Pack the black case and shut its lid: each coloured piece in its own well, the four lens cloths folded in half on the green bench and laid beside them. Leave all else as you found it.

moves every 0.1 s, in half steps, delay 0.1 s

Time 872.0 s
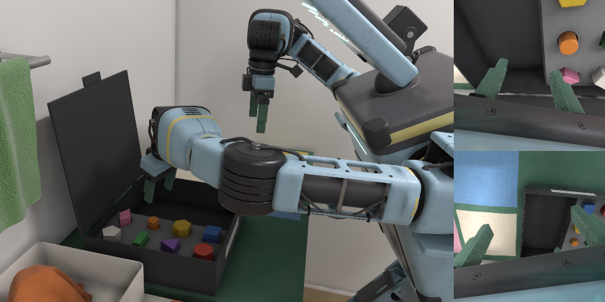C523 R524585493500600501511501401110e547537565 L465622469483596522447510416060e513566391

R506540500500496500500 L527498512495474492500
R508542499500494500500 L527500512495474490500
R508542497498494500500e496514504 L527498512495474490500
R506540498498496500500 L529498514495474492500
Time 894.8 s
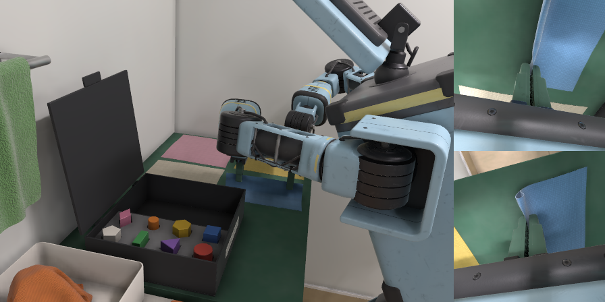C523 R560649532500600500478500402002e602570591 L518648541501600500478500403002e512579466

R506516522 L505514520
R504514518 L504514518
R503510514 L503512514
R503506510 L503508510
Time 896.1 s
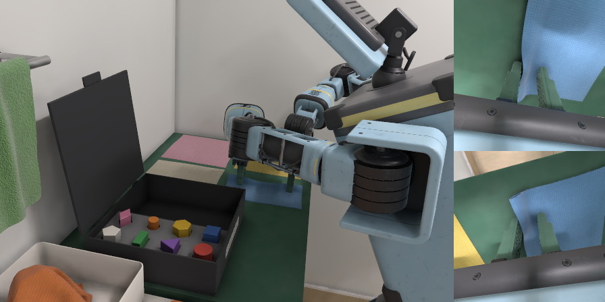C523 R561652538500600500478500402026e608572593 L520651547500600500478500403026e519583472

R503494505 L502496504
R501490502500500500512 L501492502500500500512
R500486500 L500486500
R500486500 L500484500
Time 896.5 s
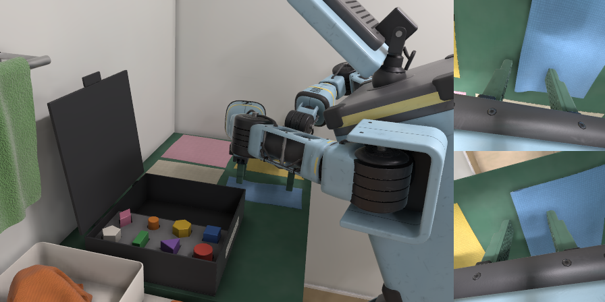C523 R561650539500600500478500402048e609571593 L520649548500600500478500403048e519582472

R500486500 L500486500
R499486498 L500486500
hold
hold
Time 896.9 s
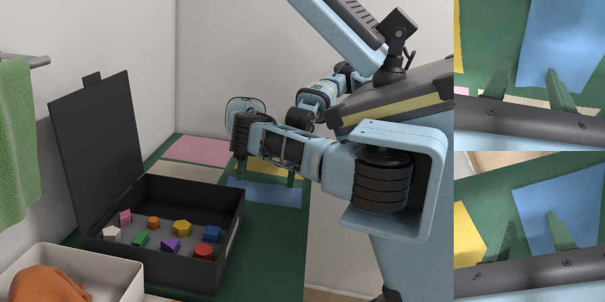C523 R561648538500600500478500402048e610570593 L520646548500600500478500403048e519581472

hold
hold
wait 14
R501506502500500500496 L498506501502500499496
R502514504 L499512503
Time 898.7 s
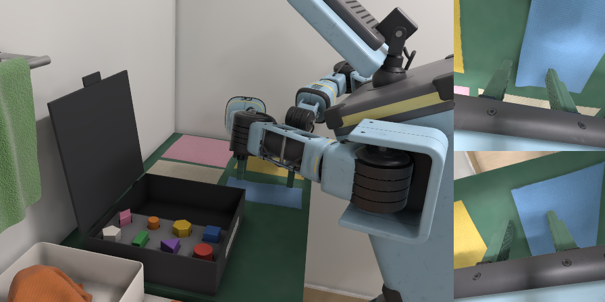C523 R561648538500600500478500402044e609570593 L520647548500600500478500403046e519581472

R501520502 L499518503
R500520500 L500520500
R500518500 L499518498
R500514500 L499514498e504520503
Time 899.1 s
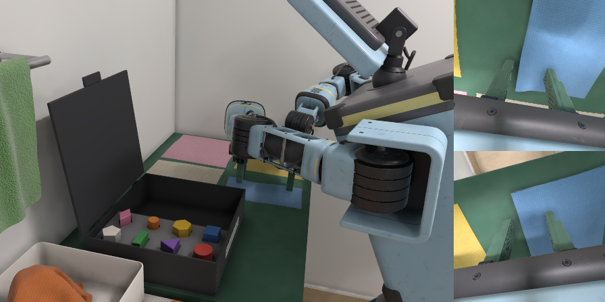C523 R561652539500600500478500402044e609572593 L520651548500600500478500403044e519583472

R500508500 L500508500e504520500
R500504500 L500506500e502514499
R500502500 Le500506500
hold
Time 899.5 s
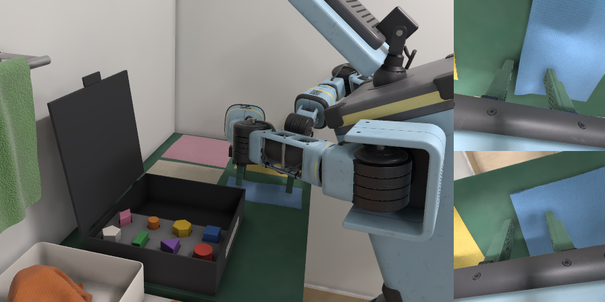C523 R561653539500600500478500402044e609573593 L520652548500600500478500402044e520586472

hold
R500502500
R500504500 L500504500
R502504499 L500506500
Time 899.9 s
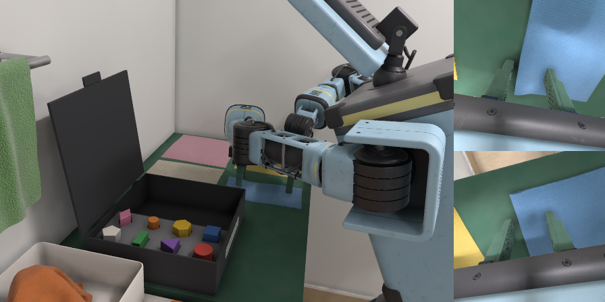C523 R561654539500600500478500402044e609573593 L520652548500600500478500402044e520586472

R500504500 L500506500
R500506500 L500504500
R500506500 L500504500
L500506500
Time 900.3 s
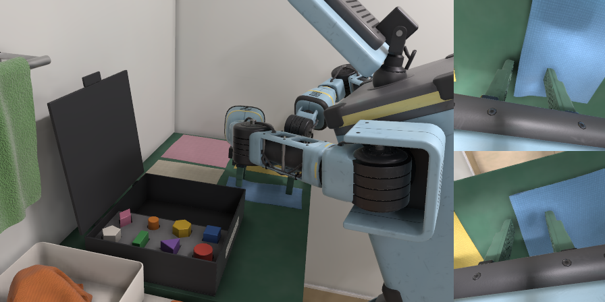C523 R561654539500600500478500402044e609573593 L520653548500600500478500403044e520587472

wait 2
R500504500
R498504496 L498504496
R499504494500500500494 L499504494500500500494
R498504492 L498506492
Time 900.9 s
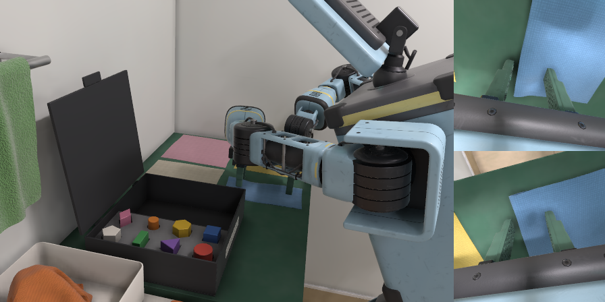C523 R561654538500600500478500402042e608574593 L520653547500600500478500403043e520587471

R499504494502500499494 L497504495502500499494
R499504494 L497504495
R499504494499500498494 L497506495500500500493
R498504492 L498506492
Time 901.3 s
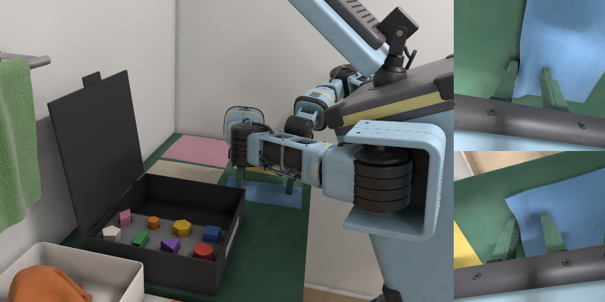C523 R561654537500600500478500403027e607574593 L520653546500600500477500403027e518587470

R499504494500500500495 L496504493500498500495
R499504494 L496506493
R499504494502500499494 L497506495502500499494
R498506492 L498506492
